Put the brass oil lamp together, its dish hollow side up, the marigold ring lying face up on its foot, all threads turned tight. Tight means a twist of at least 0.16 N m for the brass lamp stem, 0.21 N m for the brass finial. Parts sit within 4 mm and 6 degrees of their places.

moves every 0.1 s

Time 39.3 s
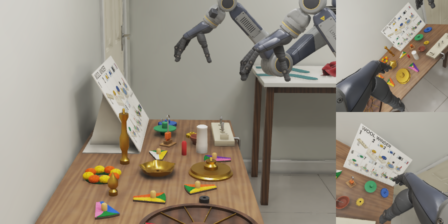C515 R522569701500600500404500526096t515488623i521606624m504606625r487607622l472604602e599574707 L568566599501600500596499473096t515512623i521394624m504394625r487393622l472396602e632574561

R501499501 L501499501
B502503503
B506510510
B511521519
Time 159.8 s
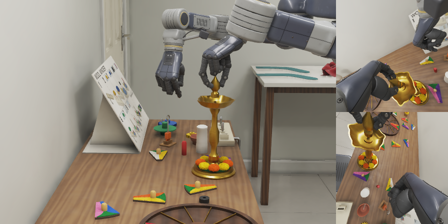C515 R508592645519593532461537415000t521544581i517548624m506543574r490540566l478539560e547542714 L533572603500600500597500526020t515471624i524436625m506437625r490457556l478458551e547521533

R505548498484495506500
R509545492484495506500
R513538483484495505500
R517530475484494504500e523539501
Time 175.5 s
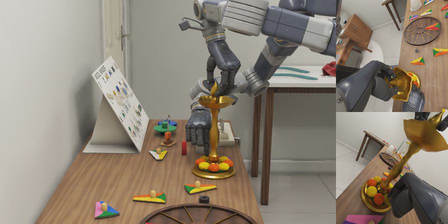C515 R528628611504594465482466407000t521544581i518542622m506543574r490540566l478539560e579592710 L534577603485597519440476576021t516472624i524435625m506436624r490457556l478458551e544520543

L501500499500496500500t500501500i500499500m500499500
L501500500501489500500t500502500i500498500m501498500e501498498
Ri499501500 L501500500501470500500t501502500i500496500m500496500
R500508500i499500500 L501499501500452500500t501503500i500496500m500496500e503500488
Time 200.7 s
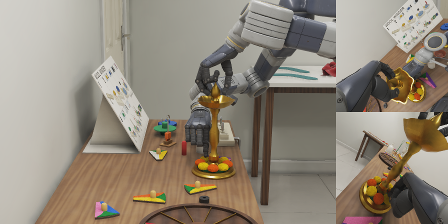C515 R528628610503594465482466408000t521544581i517547624m506543574r490540566l478539560e579593710 L534578603505600501599495490033t515477625i523429625m506430625r490460566l478461559e551523521

L501499501498446502500e482477557
L501499501498450502500
L501500500498457502500e493487543
L501500499498469501500e499484530
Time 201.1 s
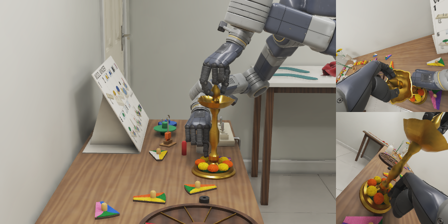C515 R528628610503593465482466408000t521544581i517547624m506543574r490540566l478539560e579593710 L534577603501600501581499559033t515477625i523429625m506430625r490460566l478461559e546516542

L500499500499481500500
L501499500500491500500
hold
hold
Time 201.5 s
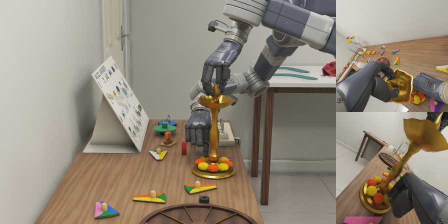C515 R528628610503593465482466408000t521544581i517547624m506543574r490540566l478539560e579592710 L534577603500600501569500572033t515477625i523429625m506430625r490460566l478461559e546514547

Lt500498500i500501500
Lt500494500i500505500m500504500
L500500500
Lt500495500i500505500m500504500
L500500500500501500500t500500499i500505500m500504501
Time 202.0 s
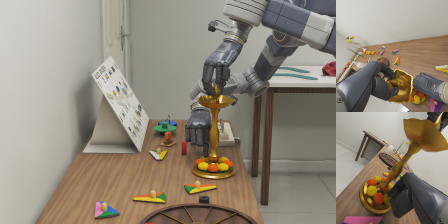C515 R528628610503593465482466408000t521544581i517547624m506543574r490540566l478539560e579592710 L534577603500600501569500572024t515473625i523434626m506434625r490460566l478461559e546514547

Li500501500m500504501
L501501500499502500500m500505500
L501501500499504500500t500494499i500504499m500503499
L501500500500506500500t501482496i499510497m500507496r500500498l501500498
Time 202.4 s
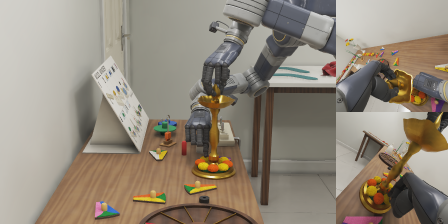C515 R528628610503593465482466408000t521544581i517547624m506543574r490540566l478539560e579592710 L534577603500600500572500569023t515474624i524436626m506436626r490460566l478461559e546514547

L501500500500511500500t502476493i498514496m499510495r500500497
L501500500500518500500l501500497e504496486
L501500500500531500500r500500497
L501500500500542500500m500510496r500500497l501500498e511500459
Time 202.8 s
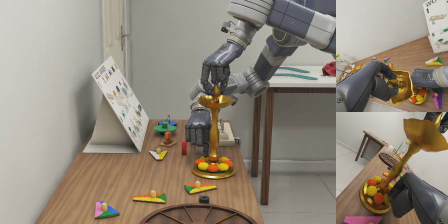C515 R528628610503593465482466408000t521544581i517547624m506543574r490540566l478539560e579592710 L534577603500600500592500538020t516472624i523436626m505437625r490460563l479460556e547513540

L501500500500547500500l501500498e511516450
L501500500500548500500t501477492i499514495r500500497l500500498
L501500500501549500500t500474491i498516495m500511495l500500498
L501500501500548500500t498471489i498518494m500512495r500499497l500500498
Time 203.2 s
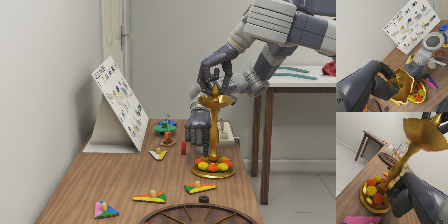C515 R528628610503593465482466408000t521544581i517546624m506543574r490540566l478539560e579592710 L534578602501600500595499468019t521471624i524435626m505439625r490460560l479460554e554521518

L501500501500543501500t496470488i497519493m500512494l500499498e521525463
Ri502490496 L501500502501536501500t493471488i497520492r500499498l500499498
L501499502501524500500t491472488i497521492r500499498
Ri502489495 L501499502500514500500
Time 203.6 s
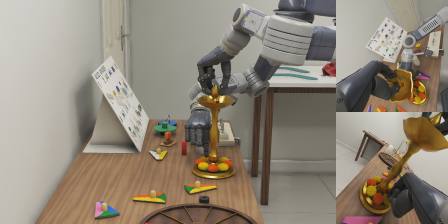C515 R527627610503594465482466408000t521544581i520543623m506543574r490540566l478539560e579592710 L533578602500600500572500430017t523469624i523434626m504440624r490459557l478459552e561530506

Ri500490495 L502499502500509500500t489472488r499499499l500499499
L502499502500507500500
Ri501495497 L502499502500507500500
R502507502i500495497 L502499502500508500500t487472488r500498499e502502497
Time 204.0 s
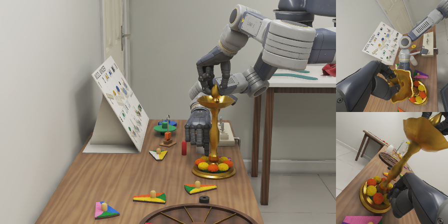C515 R527628610503594465482466408000t521544581i520538620m506543574r490540566l478539560e579592710 L533578603500600500564500423017t523469624i523434626m504440624r490458556l478458551e561533505

Ri501494497 L502499502500508500500
Ri500496498 L502499501500507500500t486472488
Ri500499499 L502499501500507499500
L502500501500508499500t485473488
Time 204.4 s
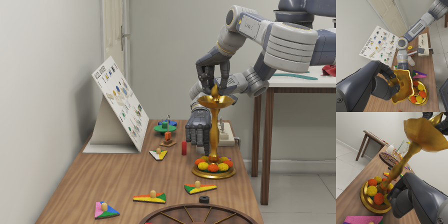C515 R528628610504594465482467407000t521543581i519537620m506543574r490540566l478539560e579592710 L533578603500600501557500418017t522469624i523434626m504439625r490457556l478458551e562534504

L502500501500508500500
R501508501i499501501 L502499501499507500500
Ri498502501 L502499501499507500500
R502507501 L502500501500508500500
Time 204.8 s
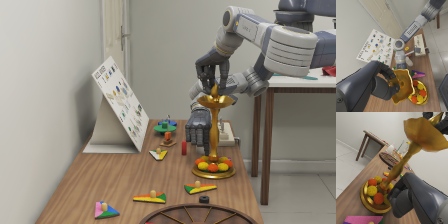C515 R528628610504594465482467407000t521544581i519537620m506543574r490540566l478539560e579592710 L533578603499600500549501413018t522469624i523434626m504439625r490457556l478458551e562536504

L502500501500508499500
Ri498503501 L502499501500507499500
L503499501500507499500t488472488m502511495
L504500501499507499500t502480493i498521492
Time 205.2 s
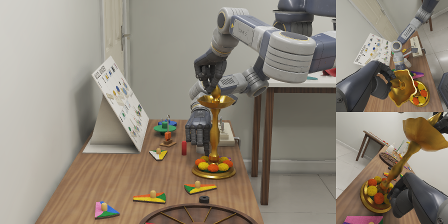C515 R528628610504594465482467407000t521544581i519539620m506543574r490540566l478539560e579592710 L533578603500600501540501409000t501452616i523439625m506444622r490457556l478458551e562539504

L505500499499510499500t516487496i498518494m500510496
R500507501 L505500497499512500500e498504501
L505501497499508499500t515488496i497516494m499512495
Ri499500500 Li497517494
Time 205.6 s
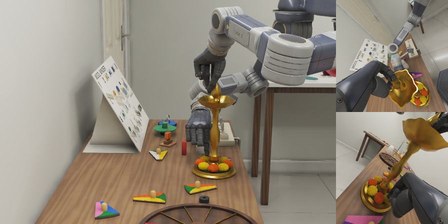C515 R528627610504594465482466407000t521544581i519540620m506543574r490540566l478539560e579592710 L532577604500600501529502404000t504451617i524441625m507444624r490457556l478458551e561540504

L506502497499501499500t513487495i497518494m499513494
Ri499499500 L506502497t513486495m498514494
Li496518493
L501500499500500500500t512486494i496518492m498516492
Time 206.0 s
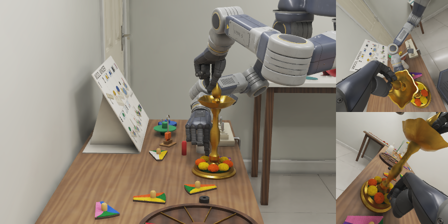C515 R528627610504594465482466407000t521544581i519539621m506543574r490540566l478539560e579592710 L532577604499600502529502404000t505450618i524443626m506444625r490457556l478458551e561540504

Lt512485494i496519493
R500507500 Lm500516492
hold
L504500496t511485493m505516492
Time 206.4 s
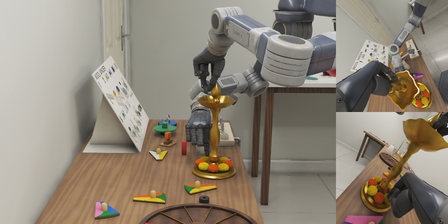C515 R528627610504594465482466407000t521544581i519540621m506543574r490540566l478539560e579592710 L532577605498600503529503404000t507449618i526446626m500445625r490457556l478458551e561541504

Lt511484492i494517492
L505501495499499499500t510487494i495514494m505515493r500500501
L507502495498498498500t508503501i499502498m504504496r500502504l500500502
Ri499500500 L508503495497496498500t505524505i502490500m500487500r500503508l501503505
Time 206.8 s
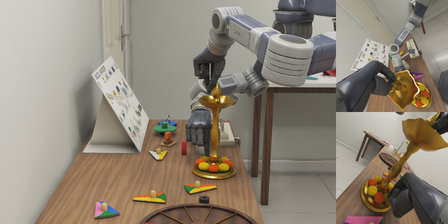C515 R528627610504594465482466408000t521544581i519540621m506543574r490540566l478539560e579592710 L532577604499600502531502405000t508448618i524444626m507442626r490458558l478459552e561540504

L507504496497493498500t503533506i501482500m500483500r500502505l501502508
L506503496498493499500t504538506i501481500m499484500r500501503
R500508501 Lt507539505i500488499r500500502
R500508501 Lt509540505i500496500l500500502
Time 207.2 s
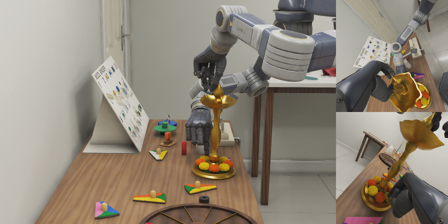C515 R528626610504593464482466408000t521544581i518544623m506543574r490540566l478539560e579592710 L532576604498600502538502407023t506463618i524425625m506425626r490460563l479460559e561538504

R500509501 L507506495499499498500t512540505m500499500r500500502
R500509501 L507507494t514540504r500500502
R500509501i500494497 Lt516539503r500500502
R499509501 Lt517539502
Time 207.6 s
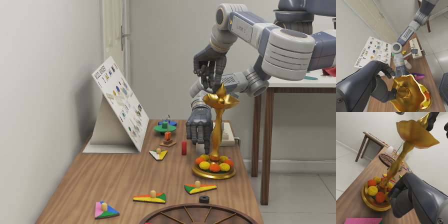C515 R528626610504594465483466407000t521544581i518544623m506543574r490540566l478539560e579592710 L533576604500600500537500407049t513489624i524425626m506425626r490460566l479461560e561538504

R499509502i501493497 Lt517536500
Ri499499500 Lt501493501
R501502500i499502501 Lt494477502
R501504500i498503501 Lt492475501
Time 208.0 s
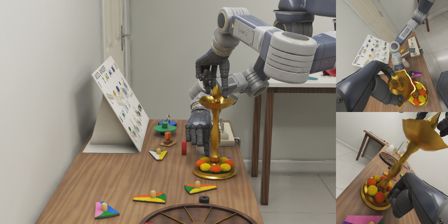C515 R528627610504594466482467407000t521544581i518541622m506543574r490540566l478539560e579592710 L534577603500600501538501408051t519491625i524425626m506425626r490460566l479461560e562539503

R501505500 Lt495485500
R501506500i498505501 L500501501
R501507500 L500501501499500500500
hold
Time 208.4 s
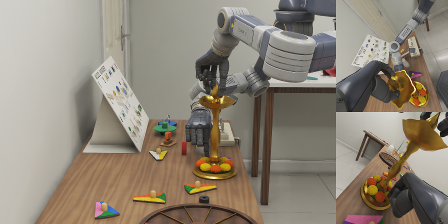C515 R528628610504594465482467407000t521544581i518542621m506543574r490540566l478539560e579592710 L534578603500600500538500408042t516482625i524425626m506425626r490460566l479461560e561538504

R501507500i497505502 L500500500
Ri498502501
Ri497504502 Lt499496499i500504499m500504499
Ri499500501 L501500498500497500500t500496499m500503499l500500499
Ri498502501 L501499497501494500500t501486497i499508498m500507498r500500498l500500498e504493497
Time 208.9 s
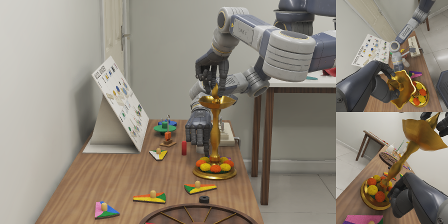C515 R528628610504594465482467407000t521544581i518542622m506543574r490540566l478539560e579592710 L534578603500600500540500408036t515479624i524428625m506427625r490460566l479461560e562538504

Ri499500500 L502499497501490500500t502477494i499511498m500510497r500500497l501500497
Ri499500500 L502499497500487500500t502475492i499511497m500511496
Ri499499500 L501499499500489500500t502480495i499508499m500508498r500500497l501499497
L500499501500493500500t500507502i500494502m500495503r500500502l500500502
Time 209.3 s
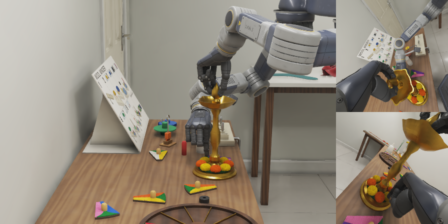C515 R528628610504594465482467407000t521544581i519540621m506543574r490540566l478539560e579592710 L534578602500600500554500416021t515471623i524435624m506434623r490460563l479460557e563534503

L500498501500496500500t500508502i500493502m500494503r500500502l500500502
L500499501t501509501i500493501m500493502l500500502
Lt501504501i500498500m500497500r500500502l500500501
Ri499501500 Lt501500500i500501500m500500499
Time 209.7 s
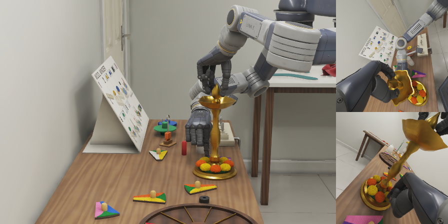C515 R528627610504594465482467407000t521544581i518540621m506543574r490540566l478539560e579592710 L534577602500600500557500418036t515479625i523428626m506428626r490460565l479460559e563533503

Lt500498500
Li500501500m500501500
Ri499501500
L500500499
hold
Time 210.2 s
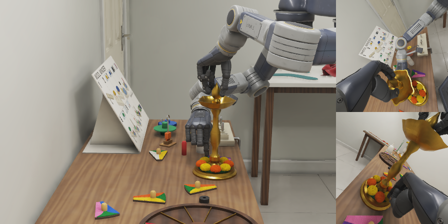C515 R528628610504594465482467407000t521544581i518541621m506543574r490540566l478539560e579592710 L534577602500600500557500418033t515477625i523430626m506429625r490460566l479461559e563533503

Ri499500500
hold
Ri499499500
Ri500499500 Lt500495500i500506500m500505500
Ri500498499
L501500500500501500500t500495500i500506500m500505500
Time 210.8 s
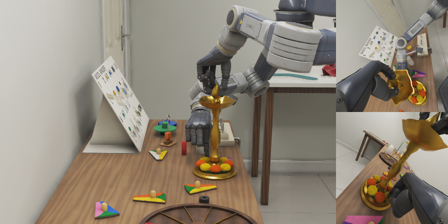C515 R528628610504594465482466407000t521544581i519541621m506543574r490540566l478539560e579592710 L534577602500600500557500418025t515474625i524434626m506433625r490460566l479461559e563534503

Lt500495500i500506500m500505500
Lt500500499i500501500m500505500
Ri500498499 L501500500500501500500t500495499i500504499m500502499
Lt501483495i499510497m500507497r500500498l500500499
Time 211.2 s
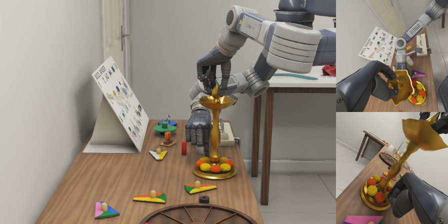C515 R528628610504594465482466407000t521544581i519541621m506543574r490540566l478539560e579592710 L534577602500600501555500417023t515473624i524435626m506435626r490460566l479461559e563534503

Ri500497499 L501500500499502500500t503472490i498515494m499511494r500500497l500500497
L500500500499505500500t502477492i498513495m500510495l501500497
L500499500500511500500t502477493i498513496m500511496r500500497
L501499500501515500500r500500497l501499498
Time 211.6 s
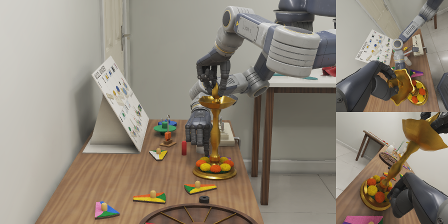C515 R528627610504594465482466407000t521544581i519540621m506543574r490540566l478539560e579592710 L534578602500600500545500411020t517471624i525436626m506436625r490460563l479461556e563536503

L501500500500516500500t501474491i497515496m499512496l500500498
L501500501500516501500t500472489i497517494m499513494r500500497l500500498e497509502
L501500501500515500500t499469487i497520493m499514493r500500497l500500498
Ri500499499 L501500501500511500500t498469487m500513494l500499498
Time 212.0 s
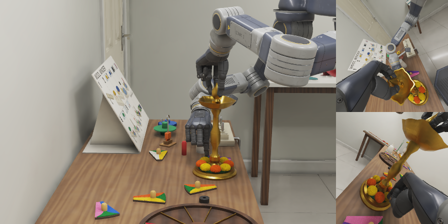C515 R528628610504594465482466407000t521544581i519540621m506543574r490540566l478539560e579592710 L534578601500600500525500403018t520470624i525436626m505438625r490460559l479460554e562540503

L502500501500506500500t497469487r500499497l500499498
Lt496470487l500499498
Ri500499500
hold
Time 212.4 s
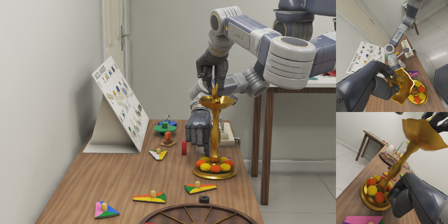C515 R528628610504594465482467407000t521544581i519540621m506543574r490540566l478539560e579592710 L534578601500600500522500402018t520470624i526436626m504438625r490459557l478459551e562541504

L501500501500502500500t495470487i495519493r499498499l500499499
L501500501500504500500
L501500501500506500500
Ri499500500 L501500501500507500500t494470487
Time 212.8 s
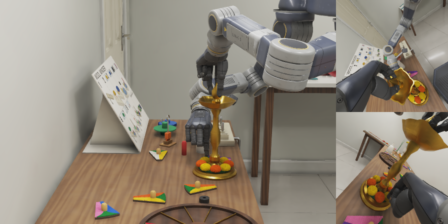C515 R528627610504594465482467407000t521544581i519540621m506543574r490540566l478539560e579592710 L534578602500600500516500401018t520470624i524435626m504438625r490458556l478458551e561543504

L501500501500506500500
Ri499501500 Lt493470487r500499500
hold
Ri499502500 Lt492470487
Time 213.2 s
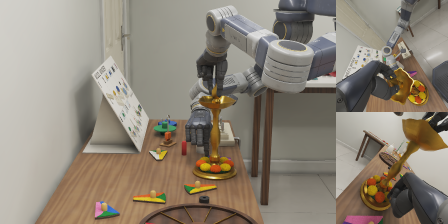C515 R528628610504594465482467407000t521544581i519540621m506543574r490540566l478539560e579592710 L534578602500600500512500401018t520470624i524435626m504438625r490457556l478458551e561543505

Ri499502501
Lt495483495i498511497m501507497
Ri499501501 L501500501500499500500t500498500i500501500m500501500
L501500501500496500500t500501500i500499500m500499500e501494499
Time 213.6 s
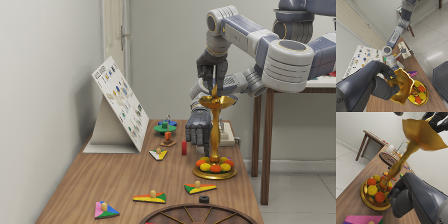C515 R528627610504594465482467407000t521544581i519540621m506543574r490540566l478539560e579592710 L534577602500600501514501401020t520472625i524435626m504437625r490457556l478458551e561543504

L501500500500493500500t500502500i500497500m500497500
Ri499502500 L501500500500493500500t500502500i500496500m500496500
Lt499506500i500493500m500493500r500501502l500501501
Ri499502501 Lt497510499i500492499m501489500r500502503l500502504
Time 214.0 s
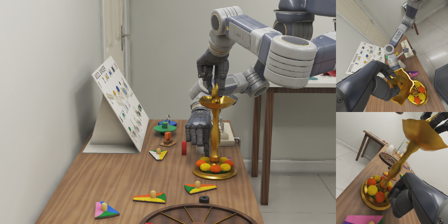C515 R528628610504594465482467407000t521544581i518541621m506543574r490540566l478539560e579592710 L535578602500600500522500402030t519476625i524430626m504431625r490458557l478459551e562541503

Lt497507499m502492500r500503505l501503504
Ri499501501 Lt497504500m502496500r500501506l501502505
Lt498500500r500500504
R501504500 L500498500t499507500i499493500m501493500r500500504
